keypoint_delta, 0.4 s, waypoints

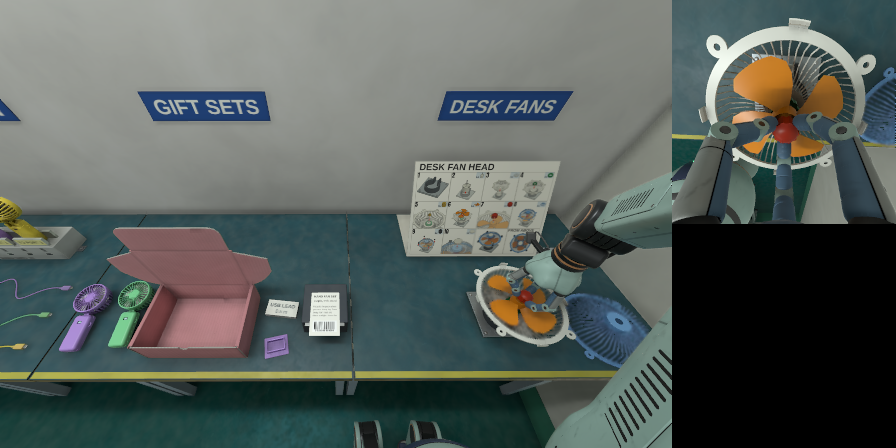R 464 563 277, 1 100 0, 90 -1 -44, 22, tips 0 -17 145, 17 10 146, -17 10 146. Base. Camera 708, 0 74 67, 100 0 0

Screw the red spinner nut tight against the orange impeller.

R501500501528500518472501483t500526483i461482469m540481468
